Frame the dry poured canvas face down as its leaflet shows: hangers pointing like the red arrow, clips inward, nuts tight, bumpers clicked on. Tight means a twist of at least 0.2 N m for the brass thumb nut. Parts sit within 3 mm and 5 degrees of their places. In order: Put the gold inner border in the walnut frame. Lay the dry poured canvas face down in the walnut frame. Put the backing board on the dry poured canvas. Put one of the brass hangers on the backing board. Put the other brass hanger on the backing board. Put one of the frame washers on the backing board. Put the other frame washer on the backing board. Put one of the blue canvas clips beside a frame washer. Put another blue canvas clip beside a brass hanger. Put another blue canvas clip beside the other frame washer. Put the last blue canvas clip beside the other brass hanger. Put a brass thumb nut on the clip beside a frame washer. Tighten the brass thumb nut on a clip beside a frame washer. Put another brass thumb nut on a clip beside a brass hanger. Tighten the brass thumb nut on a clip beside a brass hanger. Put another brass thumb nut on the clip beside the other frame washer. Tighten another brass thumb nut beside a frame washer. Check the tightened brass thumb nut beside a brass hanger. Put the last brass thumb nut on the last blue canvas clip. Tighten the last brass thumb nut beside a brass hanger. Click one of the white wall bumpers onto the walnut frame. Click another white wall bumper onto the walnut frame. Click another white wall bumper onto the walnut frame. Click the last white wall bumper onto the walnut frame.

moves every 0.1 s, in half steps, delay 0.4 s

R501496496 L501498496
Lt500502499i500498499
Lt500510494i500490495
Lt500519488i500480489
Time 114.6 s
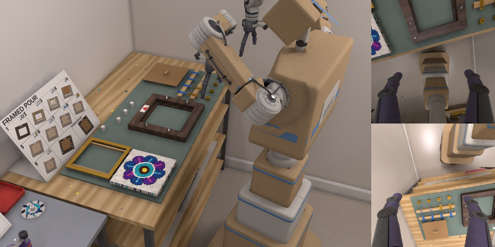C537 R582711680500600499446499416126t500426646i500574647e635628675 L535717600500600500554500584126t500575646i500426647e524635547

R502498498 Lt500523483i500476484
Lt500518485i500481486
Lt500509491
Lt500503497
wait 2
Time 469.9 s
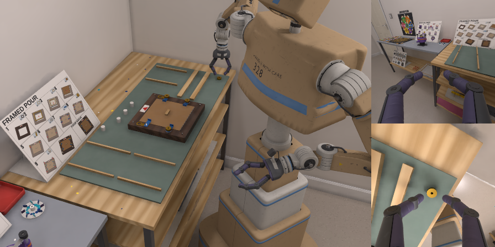C537 R555771726499600500600501504038t500473646i500527647e580657702 L555742493405527484483500599043t500530646i500471647e671717481

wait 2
R500506498
R500516498
R497524496
R497528496502498500500
R500522498
R500512498t500505500i500494500
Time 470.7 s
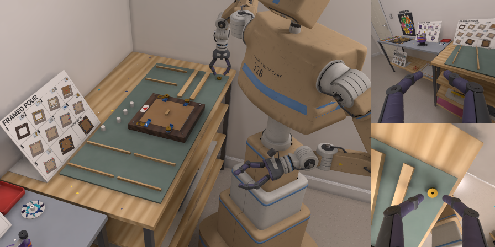C537 R555773725500600500600500504038t500473646i500527647e580659703 L555742493405527484483500599043t500530646i500471647e671717481

Rt500511500i500488500
R500500498t500511500i500488500
R500500498500500500500t500502500i500495499
Rt500506498i500489496
Rt500513494i500480491
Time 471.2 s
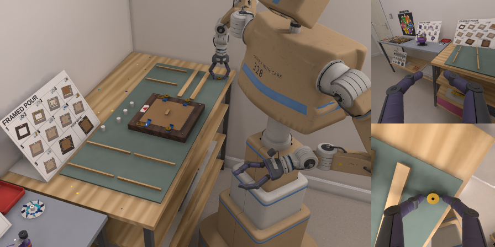C537 R554778725500600500600500505034t500475646i500526647e578663703 L555742493405527484483500599043t500530646i500471647e671716481

R498494498t500516493i500476489
R499468496500494500500
R494440489500484500500t500516494i500477490
R476424464500468500500e501432496
R454426436500454500500e495438495
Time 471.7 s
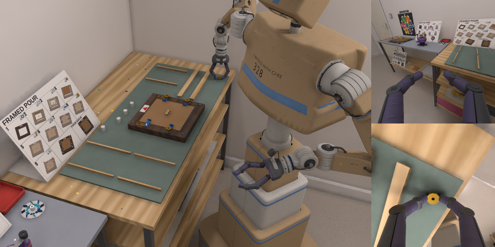C537 R554779725500600500600500505019t500482645i500518646e578663703 L555742493405527484483500599043t500530646i500471647e671717481

R435448413500448500500
R425476401500448500500
R419494396498448498500
R419496396498448498500e430512506
R422496398500448500500e421520502
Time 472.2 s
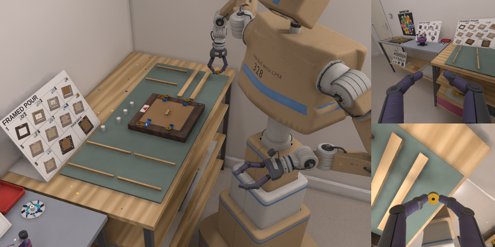C537 R549765718500600501597500526018t500483645i500517646e578650702 L555742493405527484483500599043t500530646i500471647e671717481

R424496397500448500500e414528497
R421498396498446500500
R421498396498448500500
R424498399500450500500
R424496397500448500500
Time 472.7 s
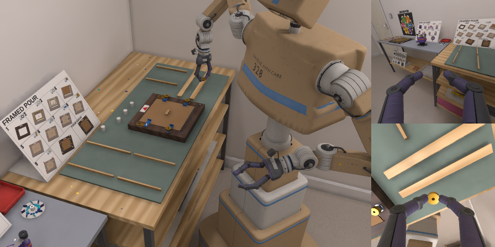C537 R526762689500600501570499571018t500483645i500517646e556651703 L555742493405527484483500599043t500530646i500471647e671717481

R423496395500448500500
R424498399500450502500
R422498398500448502500
R424496397500448500500e410528420
R423496395500448500500
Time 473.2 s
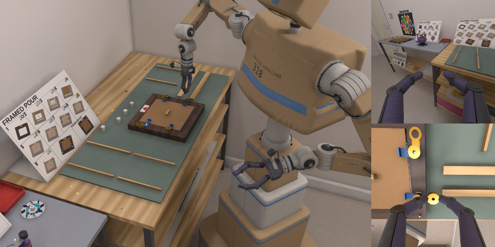C537 R505762662500600500528500596018t500483645i500517646e528662695 L554742493405527484483500599043t500530646i500471647e671717481

R422494398500448502500
R426496399500448502500
R429498402500450502500
R440502418500458502500
R455506438500468502500e469498419
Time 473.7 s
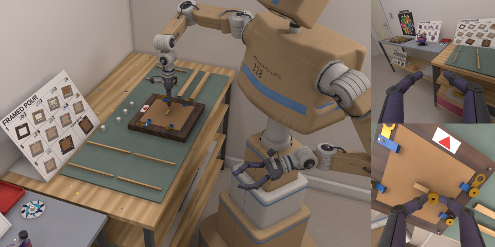C537 R485763637501600500485500599018t500483645i500517646e509668678 L554742493405527484483500599043t500530646i500471647e671717481

R472508461500478502500e482494444
R483508477498486502500e488498464
R494508491498492502500
R497504496
hold
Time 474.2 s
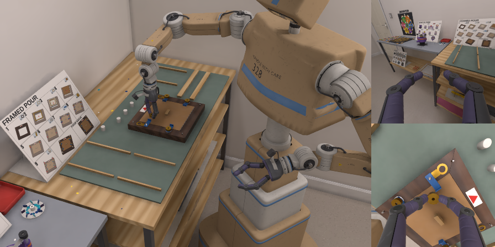C537 R467764613501600501445500583018t500483645i500517646e495670650 L554742493405527484483500599043t500530646i500471647e671717481

hold
hold
hold
R504498501
R505498503
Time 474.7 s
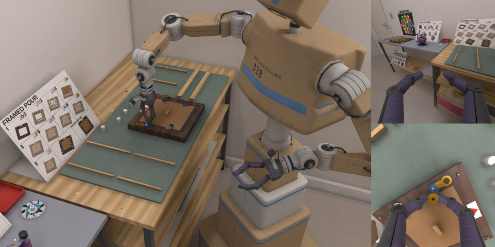C537 R465766611500600500441500580018t500483645i500517646e494671648 L554742493405527484483500599043t500530646i500471647e671716481

R505496503
R504496501
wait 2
R500498498
R497498495
R494498493
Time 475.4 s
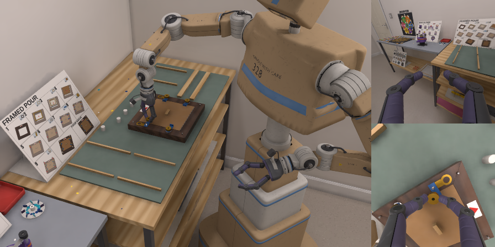C537 R465766611500600500441500581018t500483645i500517646e494671649 L554742493405527484483500599043t500530646i500471647e671716481

R494498493
R494500493
R494500493
R494500493
R497500496
R500500500
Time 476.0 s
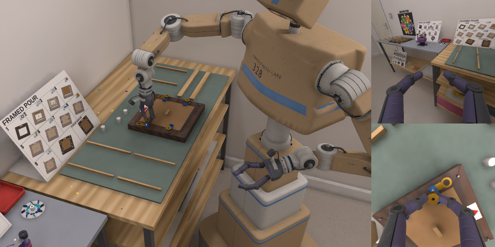C537 R464766610500600500441500581018t500483645i500517646e494671647 L554742493405527484483500599043t500530646i500471647e671716481

R502500502
R504500501
R504500499502500500500
R502502500
R502504500
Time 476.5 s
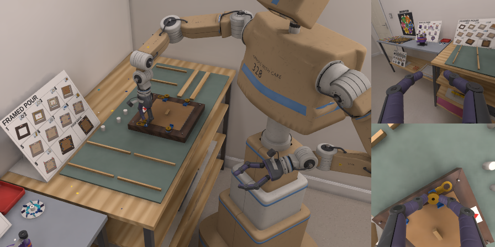C537 R462767609500600500441500580018t500483645i500517646e493672644 L554742493405527484483500599043t500530646i500471647e671716481

R502504500
hold
R502498500
Rt500516493i500477491
hold
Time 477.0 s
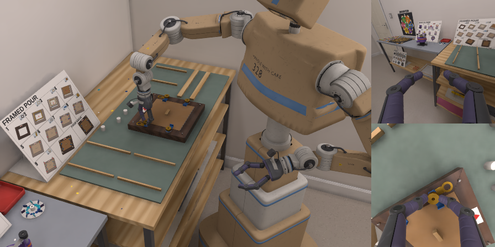C537 R463769609500600501441500580018t500483645i500517646e493673643 L554743493405527484483500599043t500530646i500471647e671716481

R502496500500502500500
R502496500498518500500
R502496500498540500500
R502496500500574502500
R502496500500602502500
